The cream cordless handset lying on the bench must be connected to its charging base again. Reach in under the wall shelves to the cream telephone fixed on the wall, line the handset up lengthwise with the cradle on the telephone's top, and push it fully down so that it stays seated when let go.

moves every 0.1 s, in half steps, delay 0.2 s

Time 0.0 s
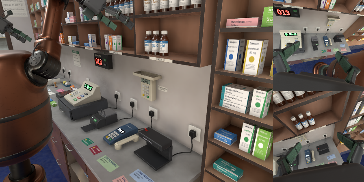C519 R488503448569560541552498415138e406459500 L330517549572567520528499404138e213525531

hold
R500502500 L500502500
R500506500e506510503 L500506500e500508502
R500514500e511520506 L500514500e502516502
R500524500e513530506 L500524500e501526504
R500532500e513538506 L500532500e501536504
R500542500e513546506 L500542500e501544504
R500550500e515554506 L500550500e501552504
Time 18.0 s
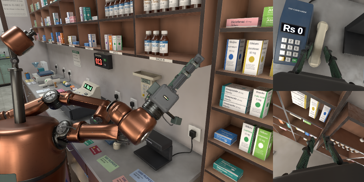C519 R544531389569439539491546589035e488620437 L473678506540587528555501417048e366606518

hold
hold
L500498500500500500460
L500498500500500500465
hold
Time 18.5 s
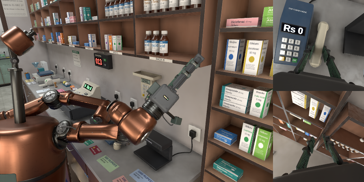C519 R544531389569439539491546589035e488620437 L473679506540587528555501417034e366606518

hold
hold
hold
hold
R486492510496496497500 L504486501
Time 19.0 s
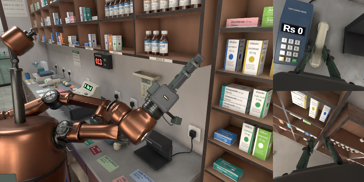C519 R544531389569439539491546589035e488620437 L473679506540587528555501417033e366606518

R473484520490492496500 L512468504
R450472537483484493500 L521440507
R432462550477476490500 L524416514498502500500
R415456564474468488500 L514394525494506497500
R405454574470466487500 L498384538488510496500
R402458582466464487500 L472384552485514494500
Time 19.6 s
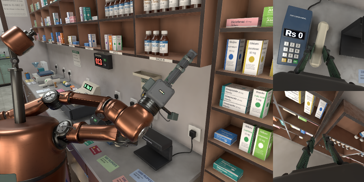C519 R537526395563441550485554583035e485620430 L476669507540588527555501416033e367605516

R403464588464466486500 L448392563479516493500
R411476593461466488500 L431402568477518494500
R418490599459468490500 L424408571477520494500
R427506604455472491500 L422408571475520494500
R434522609453476491500e491482493 L425402567473520494500
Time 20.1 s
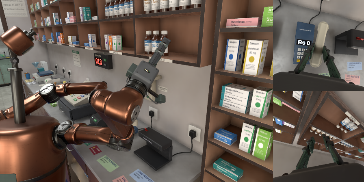C519 R519519411545452575473573563035e479616421 L469648518545588512546488412033e354597534

R446538615453480493500 L434392559469518491500
R456552617450482494500 L448382551465518489500
R465566618450486494500e514510516 L466374535464514486500
R476576618450490494500e510526502 L482366522462510484500
R480584614450492494500e502544486 L501364504460506482500
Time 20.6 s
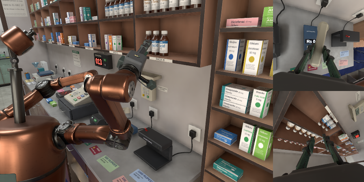C519 R508525433530477592470590532035e480614423 L456627530550586488533468411033e340597550

R484590615452492497500e504542488 L518364491461504480500
R482594617452490495500e499540482 L529374480463500480500
R481594621452488495500e503536494 L536390477467498481500
R475592620453484493500e507528505 L532412479472496486500
R469588621455480491500e512518514 L525436482479498489500
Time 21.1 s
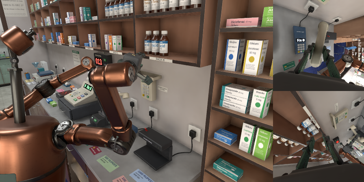C519 R504542457525507597472596500035e481623421 L458602530559573465525442422033e344596545

R463586620455476489500e513512518 L516460490
R459582621457472489500e513506520 L507480495
R454578616459468488500e514502526
R448572615463466488500
R445568609465462489500
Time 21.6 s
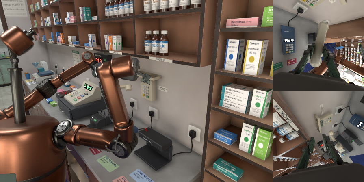C519 R497559481513534593481593468035e483625425 L462591527563565458522433429033e348595540

R443562607467460489500
R442558602469458489500
R442556600471458489500
R445554595473460490500
R448550587477464490500
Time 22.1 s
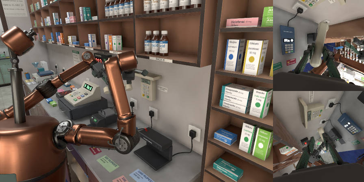C519 R488571500495553585498585447035e485624429 L462591527563565458522433429033e348595540

R459540569481470491500
R470528550487478494500
R481516529492486497500
hold
hold
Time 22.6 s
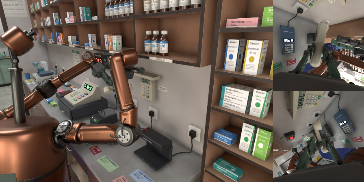C519 R479581517481566572517575436035e487620436 L462591527563565458522433429033e348595540

hold
hold
R493508509
R489516521498498500500
R486522528
R485526532
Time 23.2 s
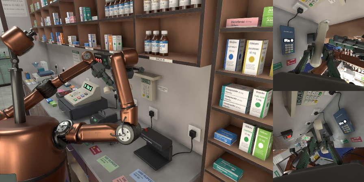C519 R477582519479567571519574435036e488619436 L462591527563565458522433429033e348595540

R487526530
R488524524
R491516517
hold
hold
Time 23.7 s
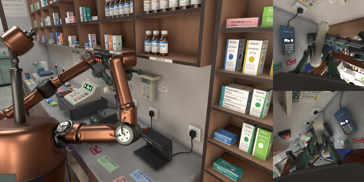C519 R475587525478568570520573435035e487620435 L462591527563565458522433429033e348595540

hold
hold
R498498500500500500464
hold
hold
hold
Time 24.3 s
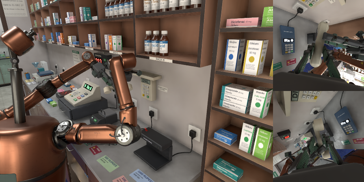C519 R475588526478568570520573435032e487620435 L462591527563565458522433429033e348595540

hold
hold
hold
hold
hold
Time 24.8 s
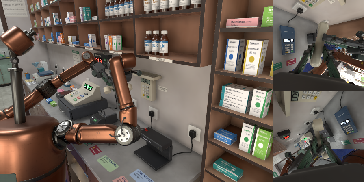C519 R475588526478568570520573435017e487620435 L462591527564565458522433429033e348595540

hold
L498500498500500500525
hold
hold
hold
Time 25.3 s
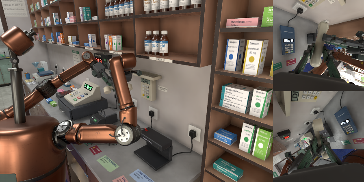C519 R475588526478568570520573435017e487620435 L462591527564565458522433429038e348595540

hold
hold
L493492503
L482482509
L466464521
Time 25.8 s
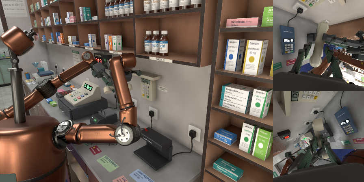C519 R475588526478568570520573435017e487620435 L462591527564565458522433429058e348595541

R498498498 L446446534
R500496500502502500500 L430432544
R504494503504508501500 L424424549
R511488506506516499500e501508496 L430430544
R519482509511526496500 L444442536
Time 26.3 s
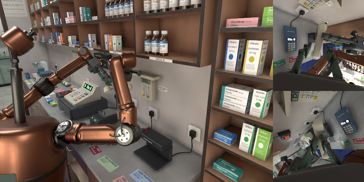C519 R475588526479568570519574435017e487620435 L452581534564565458522433429058e342590543

R524478512515534494500 L460462522
R530474515517540495500
R532472517519542495500
R531470519519544493500 L496496501
R532470517521546493500
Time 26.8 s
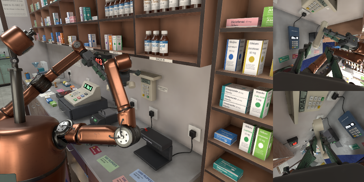C519 R480584529498561579507579439017e486621432 L445574538564565458522433429058e340586542

R532470517521546493500
R532470515521546493500e495498491
R532470517521544493500
R534470517521544493500
R532470517521544493500
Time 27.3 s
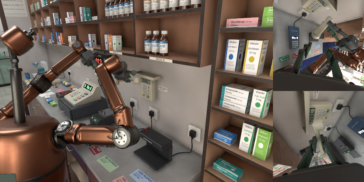C519 R486579532524551583494586449017e485620430 L445573539564565458522433429058e340586542

R532470515521546493500
R532470515521546493500
R532470515521546493500
R532470515519546493500
R530472515519544493500e512472542
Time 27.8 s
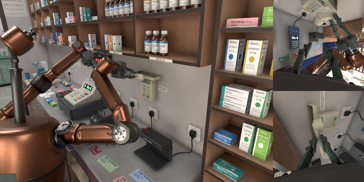C519 R494573536554537576484593466017e485616432 L445573539563565458522433429058e340586542

R528472514519540493500
R522476514517534495500
R517482509513526496500
R511488506509518497500
hold
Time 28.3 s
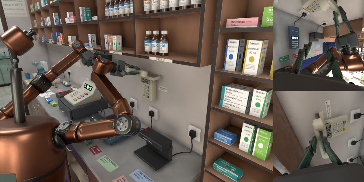C519 R500568538573526563480596482017e487610440 L445573539564565458522433429058e340586542

hold
R498496500502502498500
R498498500
hold
hold
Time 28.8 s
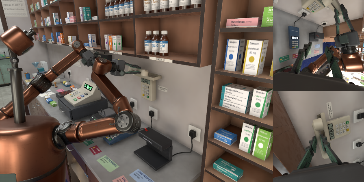C519 R501567539576524560481597485017e487609442 L445573539564565458522433429058e340586542

R511498508
R524498518
R542498531
R554500541
R561498548500502498500
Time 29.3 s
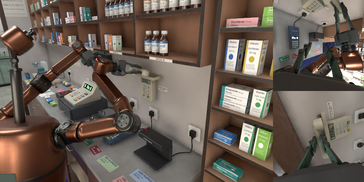C519 R504568541576525560480597485017e487609443 L445573539564565458522433429058e340586542

R563500548
R556502543498502500500
R545508533497500504500
R529514523495500507500
R516518513493500509500
